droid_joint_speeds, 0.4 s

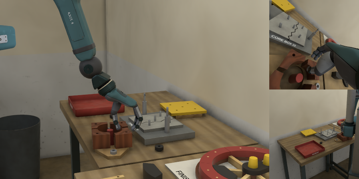R joints -36 67 95 -20 -4, 528 350 922, 3 -3 -100, 78 62 0, 37, tips 14 21 124, 24 72 125, 6 73 125. Torso joints 876. Base. Camera 1360 -546 1361, -64 73 -24, 75 66 0

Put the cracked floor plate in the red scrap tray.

[0.00, -0.07, 0.05, 0.02, 0.00, 0.62, 0.000, 0.000, 0.000, 0.000, 0.000, 0.000, 0.000, 0.000, 0.000, 0.000, 0.000, 0.000, 0.000]
